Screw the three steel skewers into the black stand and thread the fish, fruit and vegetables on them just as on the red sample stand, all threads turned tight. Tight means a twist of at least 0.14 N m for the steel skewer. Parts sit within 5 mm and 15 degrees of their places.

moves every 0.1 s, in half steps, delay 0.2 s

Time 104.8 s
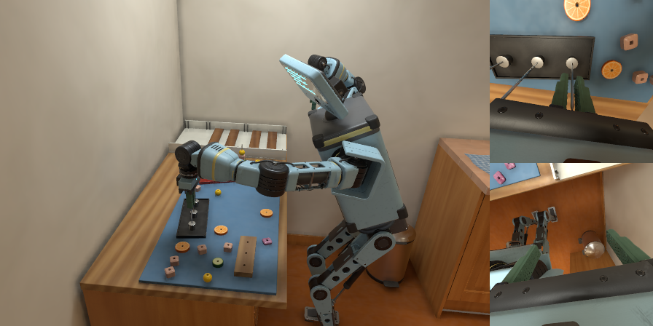C527 R589648705499600501511499599110e648631737 L452694535500600500479500402012e523645504

hold
L500500500500500500500
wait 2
L500500500500454500500
L500500500500410500500
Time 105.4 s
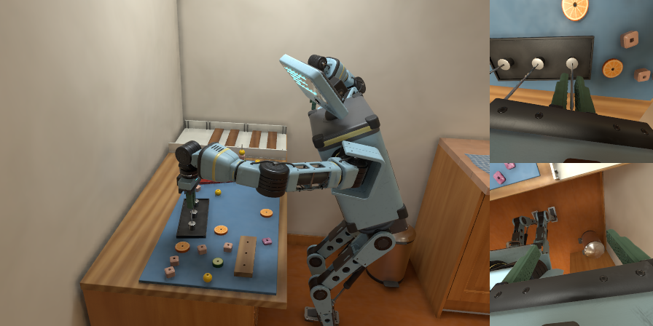C527 R589648705500600501510499599110e648631737 L453695535500600500479500402012e523645504

L500500500501394498500e503492499
L500500500501392498500
L500498500500392500500
L500500500500392500500
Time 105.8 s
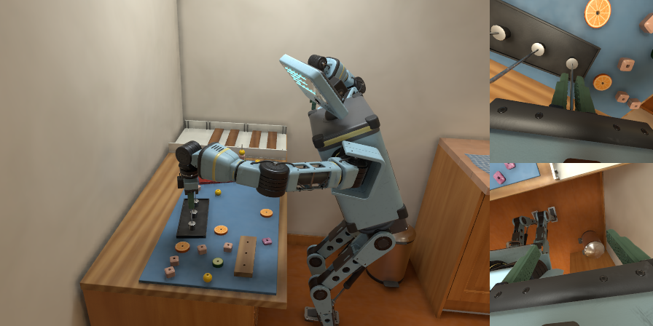C527 R589648705500600501510499599110e648631737 L453695535500600500541500409012e523644504

L500500500501392498500
L500500500501392498500
L500500500500394500500e503490499
L500500500500392500500
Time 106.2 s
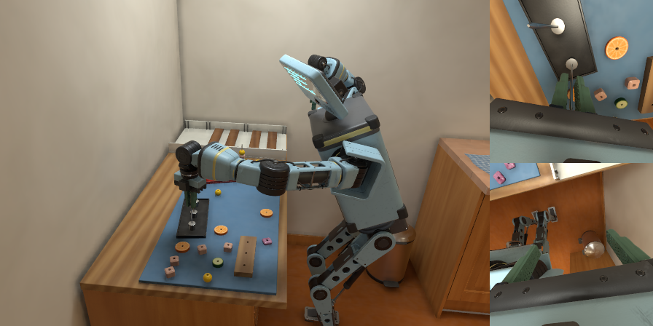C527 R589648705499600501510499599110e648631737 L453694535500600500591500458012e523644504

L500500500501392498500
L500502500501392498500
L500502500500392500500
L500500500500392500500
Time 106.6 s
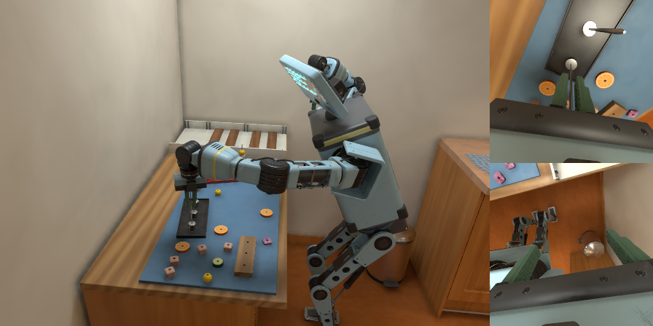C527 R589648705499600501511499599110e648631737 L453694535500600500593500536012e523642504

L500498500501392498500e501490503
L500500500501392498500
L500500500500392500500
L502502501500392500500
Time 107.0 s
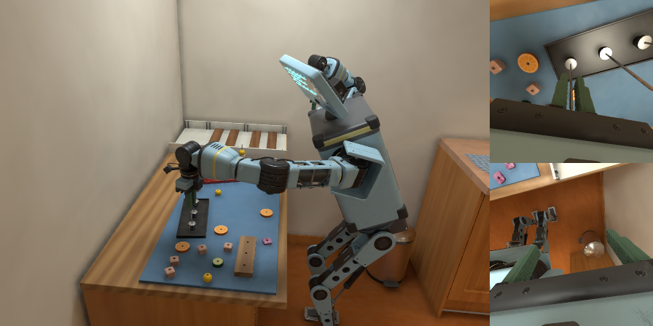C527 R589648705499600501510499599110e648631737 L453694535500600500528500596012e523641505

L500498500501392498500
L500500500501394498500
L500500500499394497500
L500500500499392497500e501488503
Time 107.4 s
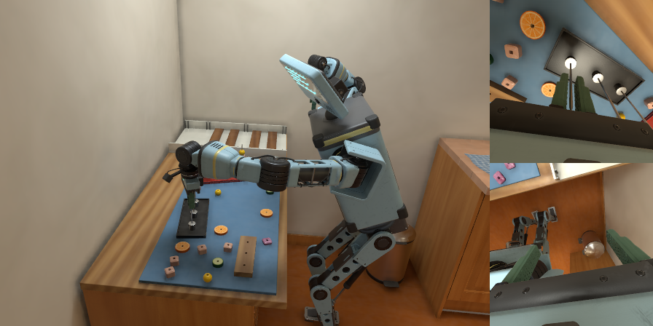C527 R589648705499600501510499599110e648631737 L453694535500600500449500586012e524640504

L500500500500392500500
L502500501500392500500
L500498500501392498500
L500500500501392498500
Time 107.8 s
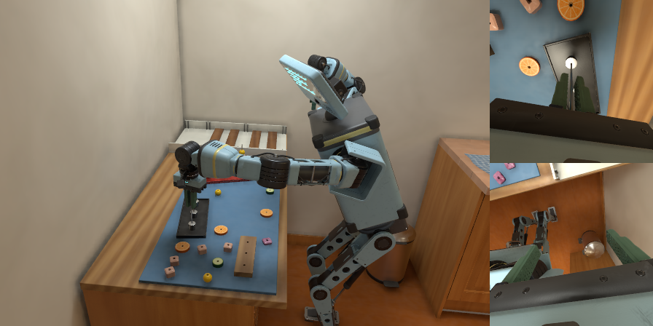C527 R589648705500600501510499599110e648631737 L453695535500600500403500523012e524638505

L500500500499392497500
L500500500499400497500
L500500500500438500500
L500500500500478500500
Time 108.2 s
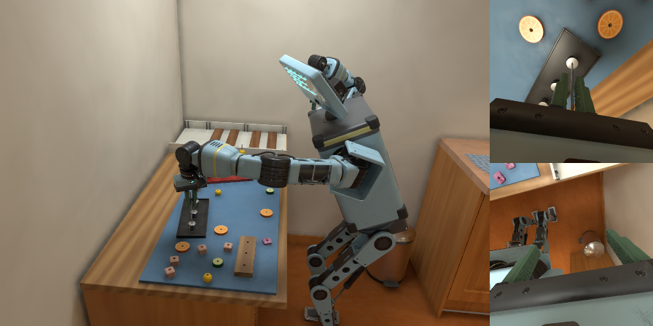C527 R589648705500600501511499599110e648631737 L453694535500600500411500454012e524638505

hold
L500500500500500500488
hold
L500500500
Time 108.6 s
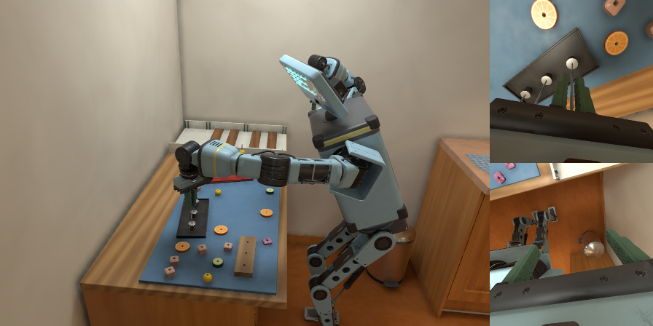C527 R589648705500600501510499599110e648631737 L453694535500600500428500431012e524637505

hold
L502500501501508498500
L502500501500546500500e499498502
L502500501500586500500
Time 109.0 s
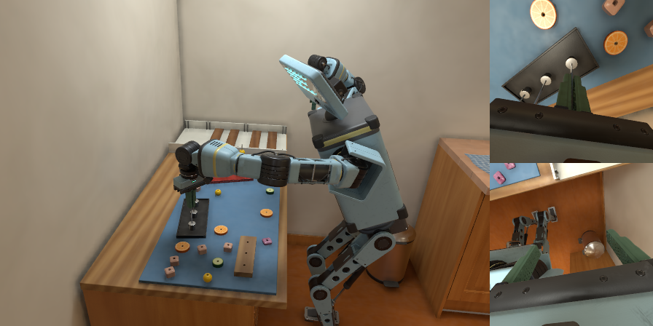C527 R589648705500600501510499599110e648631737 L452694535500600500428500431003e524637505

L502500501500604500500
L502500501500608500500
L502500501500608500500
L502500501500610500500
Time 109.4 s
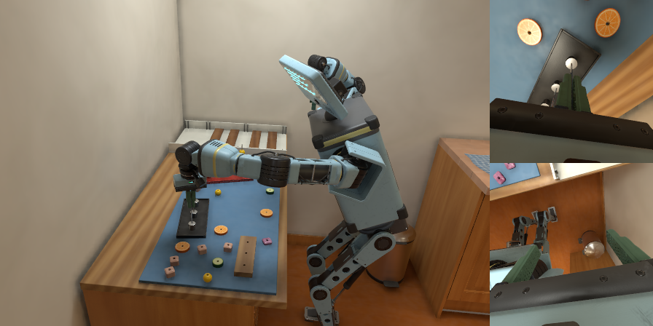C527 R589648705500600501510499599110e648632737 L453695535500600500401500487003e524638505

L502500501500610500500e500502500
L502500501502608501500
L499500502502608501500
L499500502501608503500
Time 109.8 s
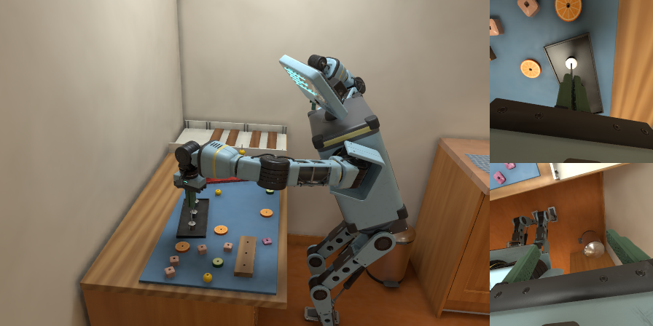C527 R589648705500600501510499599110e648631737 L453695535501600500417501555003e524639505

L501500503501608503500
L499500502501608503500
L499500502502608501500e501500498
L499500502502608501500
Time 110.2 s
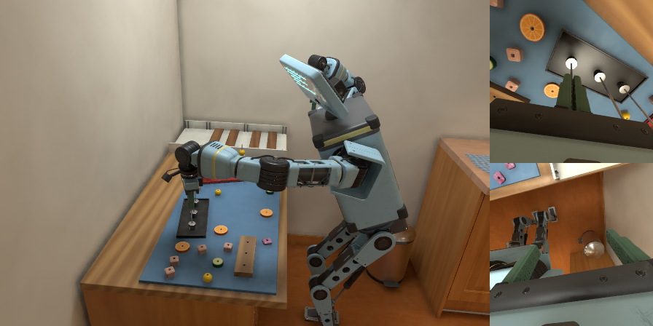C527 R589648705500600501510499599110e648631737 L453695535501600499493501600003e523641505

L499500502501608503500
L499500502502608501500
L499500502502608501500
L502500501502608501500
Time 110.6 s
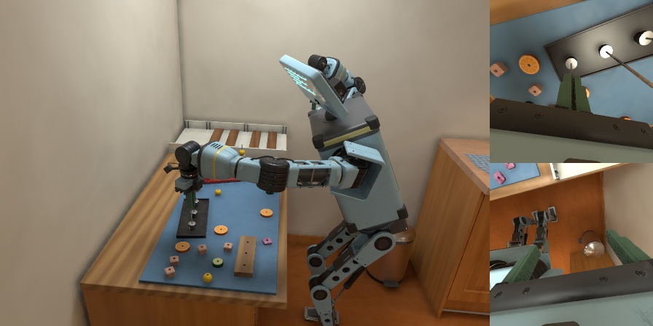C527 R589648705499600501510499599110e648632737 L453695535500600499559501580003e523642505

L500500500502608501500
L499500502502608501500e500498500
L499500502501608503500
L499500502501608503500
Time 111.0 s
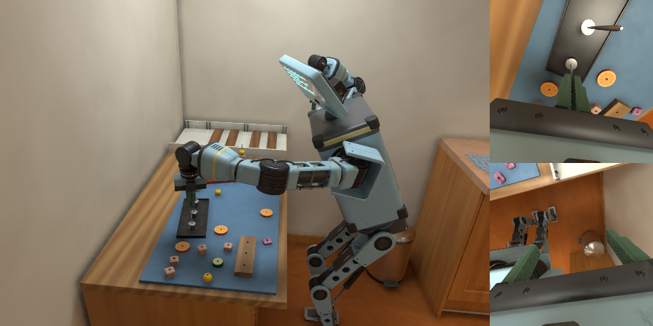C527 R589648705500600501511499599110e648631737 L453695535500600500600500502003e523643504

L499500502501608503500
L499500502501608503500
L499500502501608503500
L499500502501608503500
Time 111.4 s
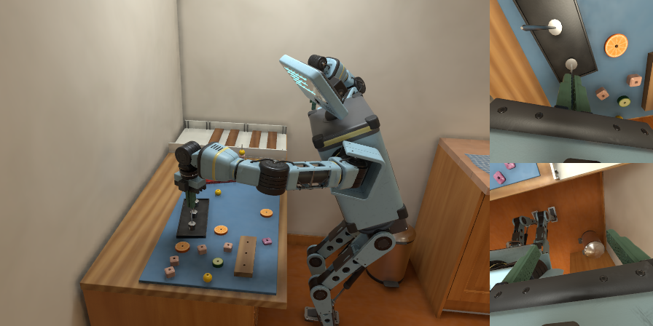C527 R589648705500600501510499599110e648631737 L453695535501600500577499436003e523644504

L499500502501608503500
L499500502502600504510e501498496
L499500502502562504509
L500500500502522501500
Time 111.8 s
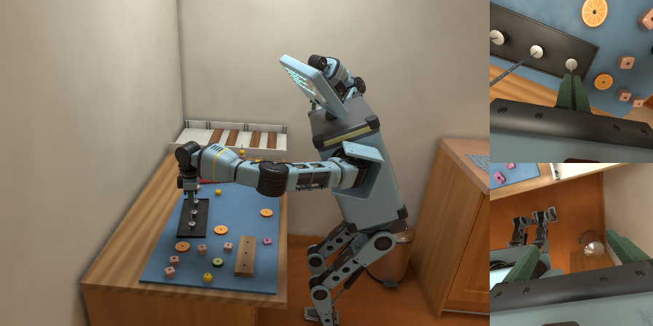C527 R589648705499600501510499599110e648631737 L453695535501600499497499400004e523645504

L499500497500504500500
hold
L500500500
hold
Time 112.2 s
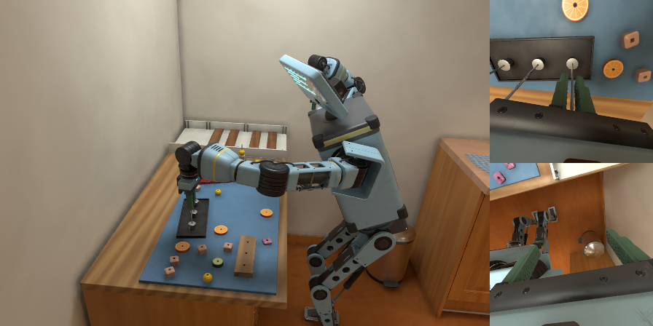C527 R589648705499600501510499599110e648631737 L453695535500600500478500402012e523644504

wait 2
L500500500500454500500
L500500500500410500500
L500500500501394498500
L500500500501392498500
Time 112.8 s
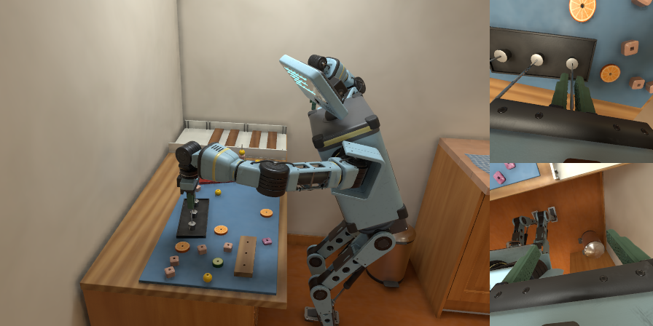C527 R589648705500600501510499599110e648631737 L453695535500600500501500400012e523644504

L500500500501392498500
L500500500500392500500e500494500
L500500500500392500500
L500500500501392498500
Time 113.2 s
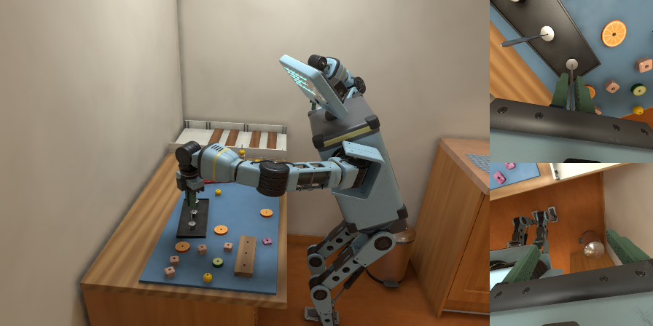C527 R589648705499600501510499599110e648631737 L453695535500600500580500440012e523644504

L500500500501392498500
L500500500500392500500e503490499
L500500500500392500500
L500498500501392498500
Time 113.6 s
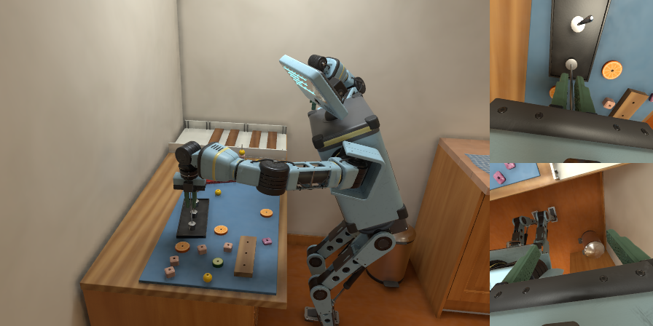C527 R589648705500600501510499599110e648632737 L453695535500600500600500506012e523643504

L500502500501392498500
L500500500500392500500
L500500500500392500500
L500500500501392498500
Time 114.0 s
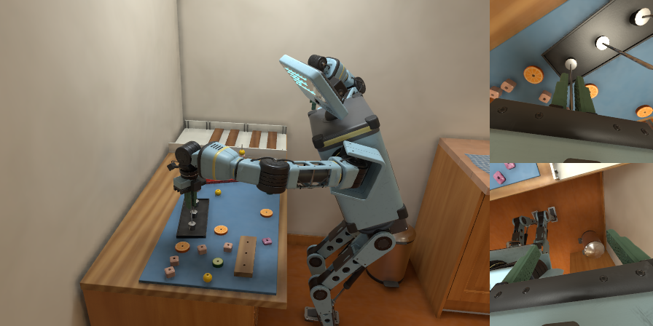C527 R589648705500600501510499599110e648631737 L453695535500600500556500583012e523642504

L500500500501392498500e501488503
L500500500500392500500
L502500501500392500500
L500500500501392498500
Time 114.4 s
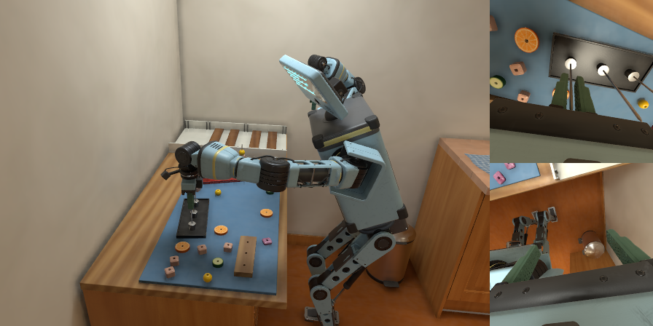C527 R589648705500600501510499599110e648632737 L452695535500600500488500599012e523641504

L500500500501392498500
L500500500499392497500
L500500500499392497500
L500500500500392500500
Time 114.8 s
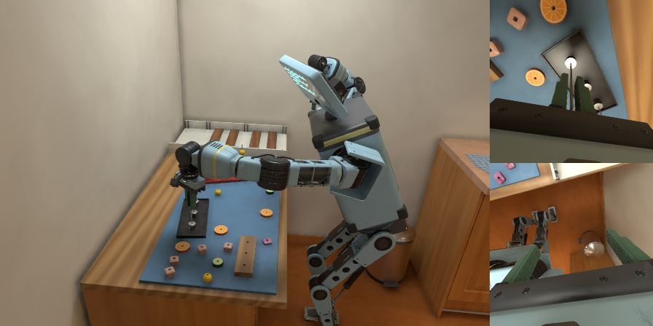C527 R589648705500600501510499599110e648632737 L453695535500600500420500559012e524640504

L500500500500392500500e500490500
L501500498501392498500
L500500500501392498500
L500504500499400497500
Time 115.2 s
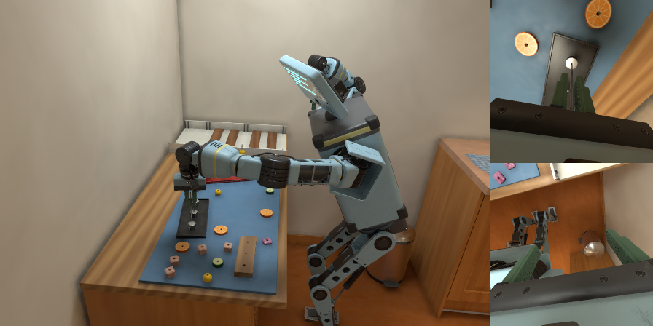C527 R589648705499600501511499599110e648631737 L453694535500600500404500472012e524638505

L499500502500438500500
L502498501500478500500
L501498498500496500500
L500500500500500500488
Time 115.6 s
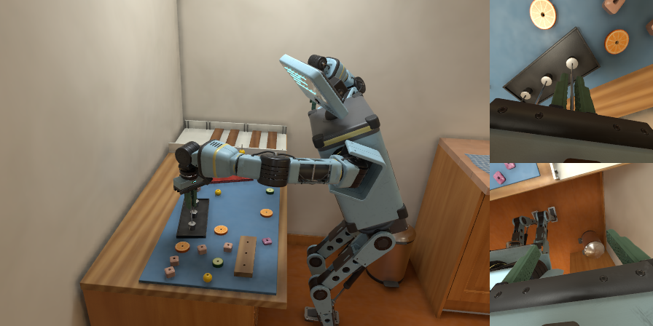C527 R589648705499600501510499599110e648631737 L453695535500600500428500431012e524638505

hold
hold
hold
L502500501500508500500
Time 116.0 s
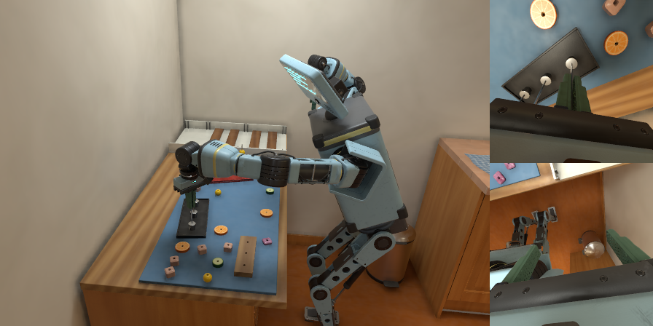C527 R589648705500600501510499599110e648631737 L452695535500600500428500430004e524638505

L502500501500544500500
L502500501501582498500
L502500501500598500500e497504501
L502500501500602500500
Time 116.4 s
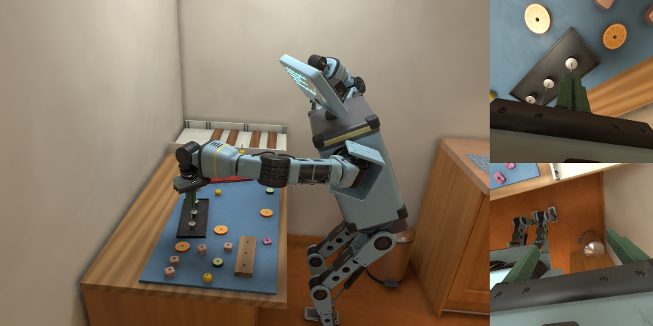C527 R589648705500600501510499599110e648631737 L453695535500600500410500456003e524638505

L502500501500602500500
L502500501500604500500
L502500501500604500500
L502500501502602501500e498502499
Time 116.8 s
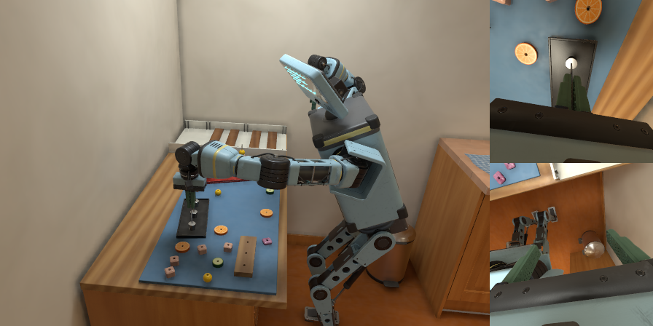C527 R589648705500600501511499599110e648631737 L453695535501600500405501532003e524640505

L502500501501602503500
L501500503501602503500
L499500502501602503500
L499500502501602503500
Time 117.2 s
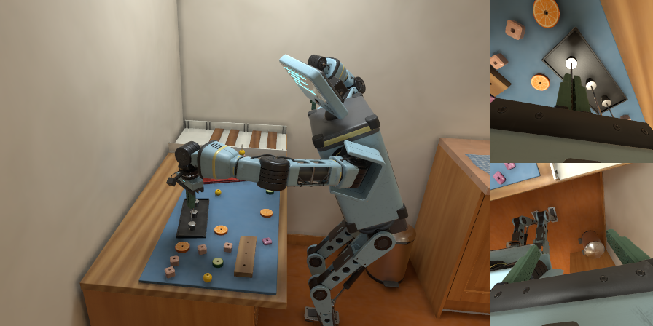C527 R589648705500600501510499599110e648631737 L453695535501600500446501584003e523640505

L499500502501602503500
L499500502501604503500e503500495
L499500502502604501500
L502500501502602501500
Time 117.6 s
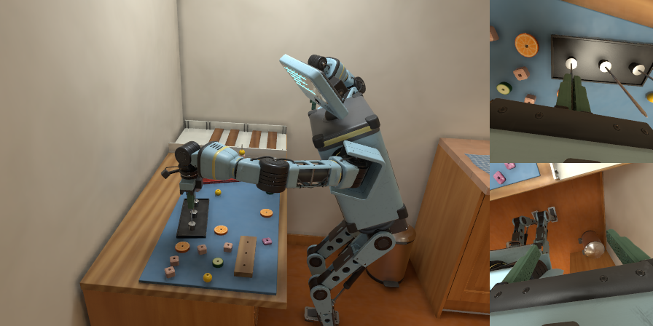C527 R589648705500600501510499599110e648631737 L453695535501600499519501598003e523642505

L502500501502602501500
L500500500502602501500
L500500500502602501500
L499500502502602501500
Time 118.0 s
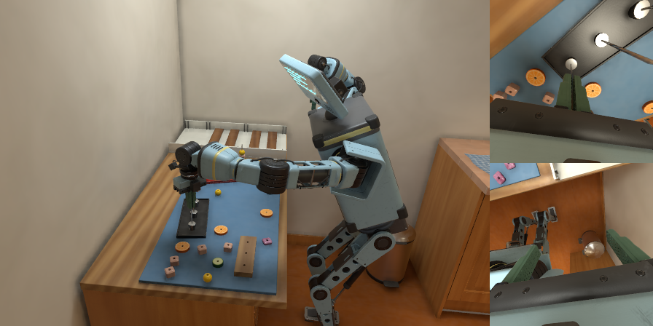C527 R589648705500600501511499599110e648631737 L453695535500600499588500548003e523643504

L499500502501602503500e502496497
L499500502501602503500
L500500500501602503500
L500500500501602503500
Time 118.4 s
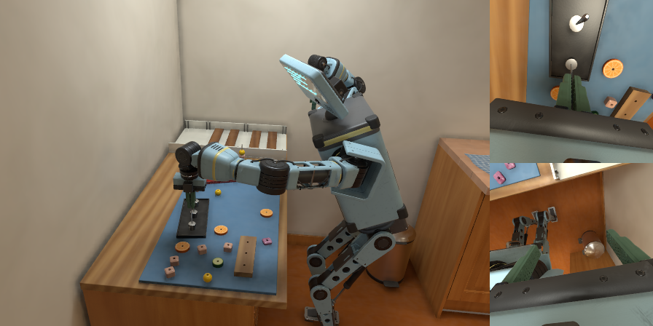C527 R589648705499600501510499599110e648631737 L453695535500600500597500474003e523643504

L499500502501602503500
L499500502501596503510
L499500502501560503509
L500500500501522503500
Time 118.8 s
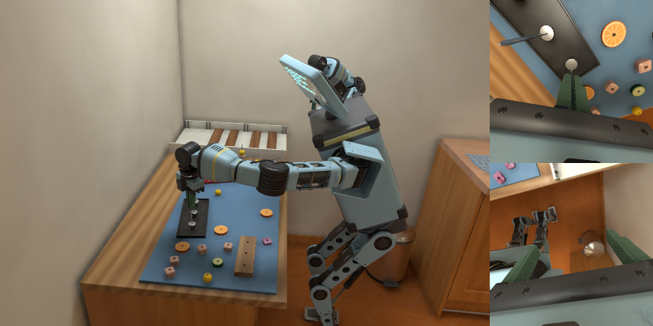C527 R589648705499600501510499599110e648631737 L453695535501600500553499415006e523644504

hold
hold
hold
hold
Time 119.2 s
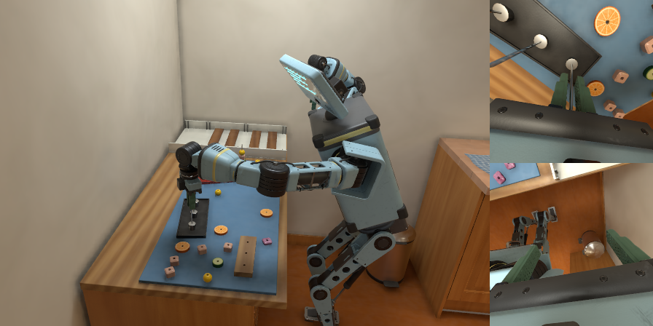C527 R589648705499600501510499599110e648631737 L453695535500600500544500410012e523644503

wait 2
L500500500500460500500
L500500500501422498500
L500500500501408498500
L499500502501408498500e501490503
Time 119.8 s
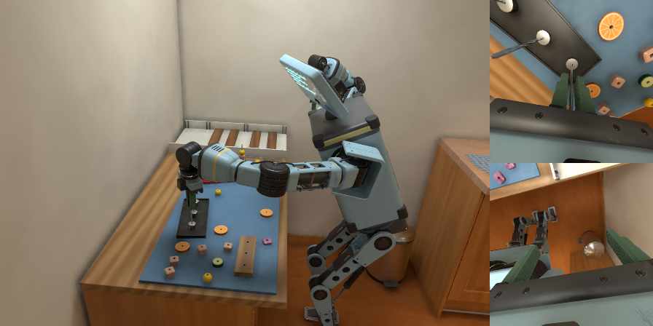C527 R589648705499600501510499599110e648631737 L453695535500600500568500427012e523644503

L500500500500408500500
L500498500500408500500
L500498500500408500500
L500502500501408498500
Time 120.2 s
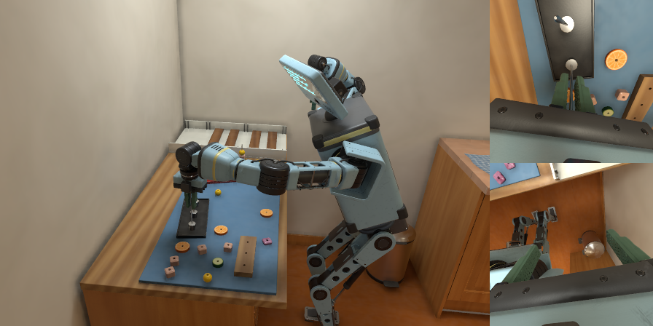C527 R589648705499600501510499599110e648632737 L453695535500600500599500487012e523643504

L500502500501408498500
L500500500501412498530
L500498500503442502500
L500500500508472506500
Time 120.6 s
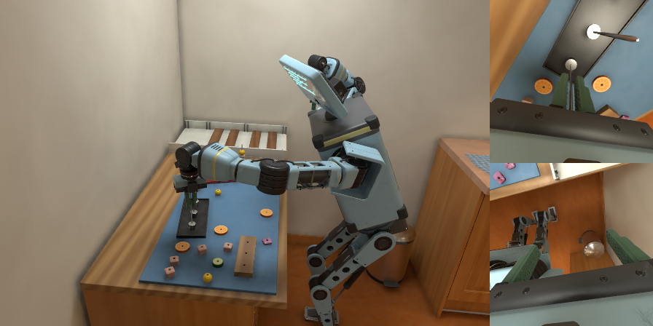C527 R589648705500600501510499599110e648632737 L453695535500600500585500552018e523643504

L501500503514484512500
L501500503517482514500
L499498502520480516500
L499498502521478519500
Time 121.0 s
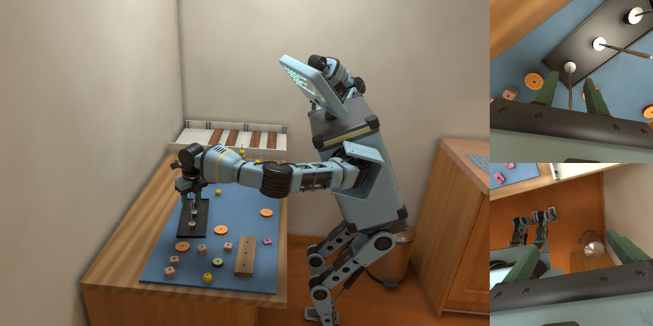C527 R589648705500600501510499599110e648632737 L453695535492599508574501567042e527644498

L499498502520476521500e531502456
L497498501517476521500
L497496501517476521500
L497500501517478521500
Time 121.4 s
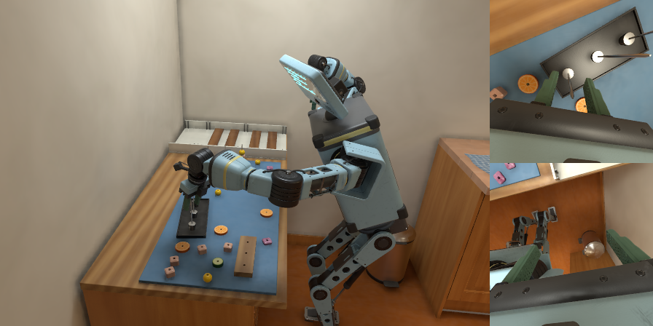C527 R589648705499600501511499599110e648631737 L452695536474595519561501579042e534645488

L496498499516478523500
L497504498515476525500
L498514499515476525500
L500526500512476525500
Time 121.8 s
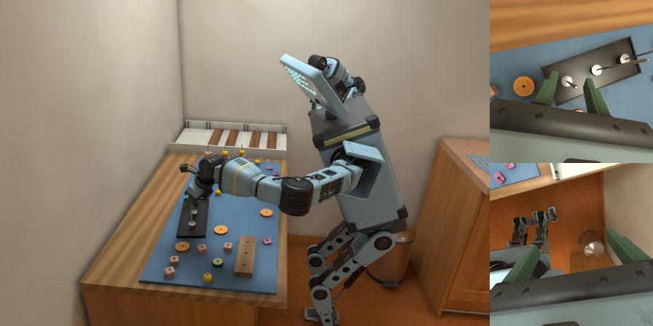C527 R589648705499600501510499599110e648631737 L451695535454586523546501589042e541648480

L499540497510478524500
L501552498508480523500
L500556500508482520500
L500554500506486516500
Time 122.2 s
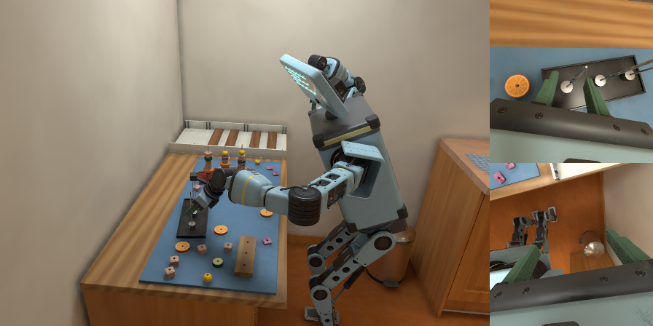C527 R589648705499600501510499599110e648631737 L451703535436574519530501595042e546653476

L500548500503492509500
L500538500e495510504
L498522499
hold
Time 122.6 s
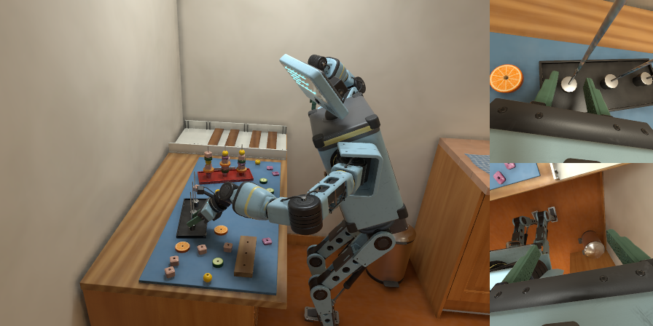C527 R589648705499600501511499599110e648631737 L451714535429568517524501597042e546658475

L500500500
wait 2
L498502499
L497502498500500500460
L498502499500500500460
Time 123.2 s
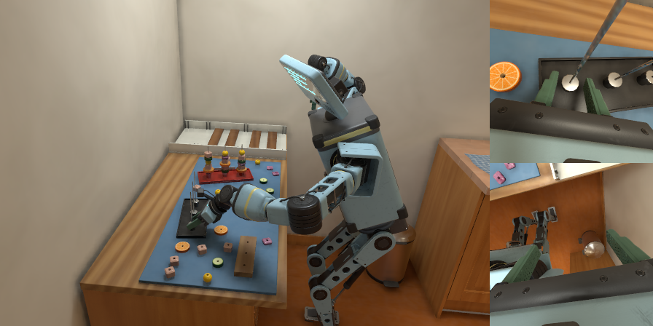C527 R589648705500600501511499599110e648631737 L451715535429568517524501597042e546658475

L500500500500500500466
hold
L500500500500502500500
L500502500500512500500
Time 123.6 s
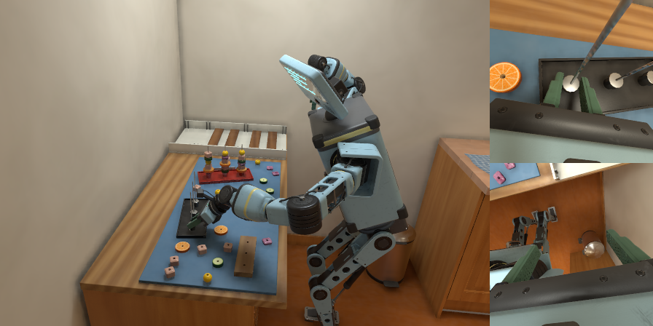C527 R589648705500600501511499599110e648631737 L451715535429568517524501597027e546658475

L500502500500522500500
L502502501500530500500
L502502501500534500500
L502502501500536500500
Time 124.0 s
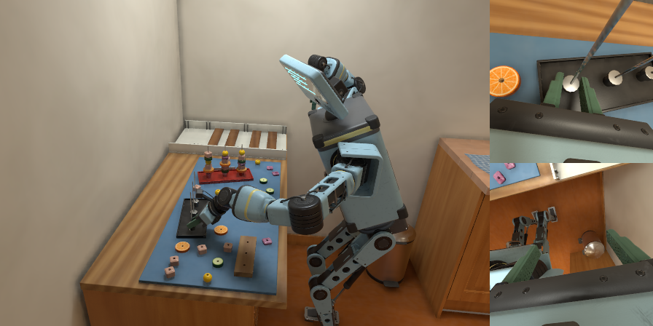C527 R589648705499600501510499599110e648631737 L451715535431568525535501594027e547657474

L502502501500536500500
L500500500500532500500
L500500500499530502500
L500500500499528502500
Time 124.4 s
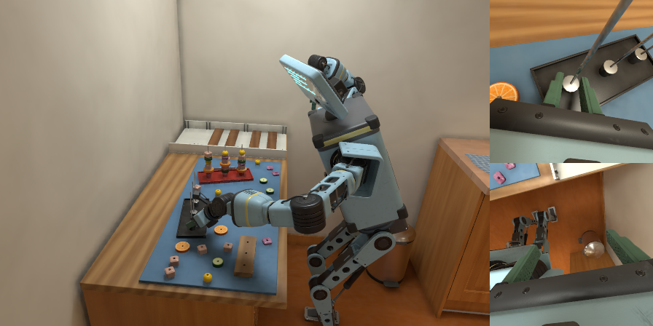C527 R589648705499600501511499599110e648631737 L451715535440568541556500583027e548657474

L500500500499524502500
L498500499497522501500
L498500499499518502500
L498500499499510502500
